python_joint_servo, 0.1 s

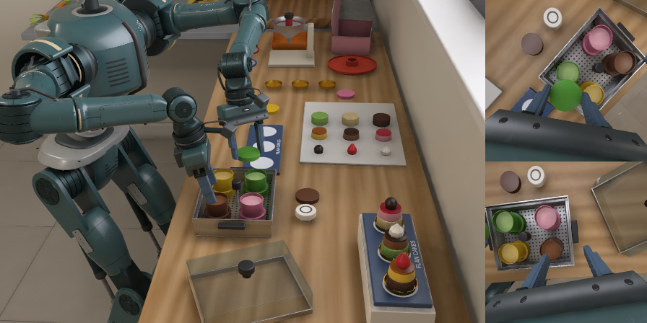R joints 109 58 -110 109 -88 70 23, 481 -250 123, 22 11 -97, 46 -89 0, 65. L joints 101 9 -101 88 -88 70 38, 480 -58 115, 19 -16 -97, -65 -76 0, 57. Torso joints 379. Base. Camera 1038 -1208 838, -38 77 -51, 90 43 -4
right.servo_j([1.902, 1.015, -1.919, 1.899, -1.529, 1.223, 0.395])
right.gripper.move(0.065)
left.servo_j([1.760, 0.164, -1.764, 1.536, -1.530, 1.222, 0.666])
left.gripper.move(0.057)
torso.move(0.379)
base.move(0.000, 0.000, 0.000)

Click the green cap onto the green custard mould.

right.gripper.move(0.066)
left.servo_j([1.734, 0.150, -1.774, 1.510, -1.580, 1.164, 0.670])
left.gripper.move(0.047)
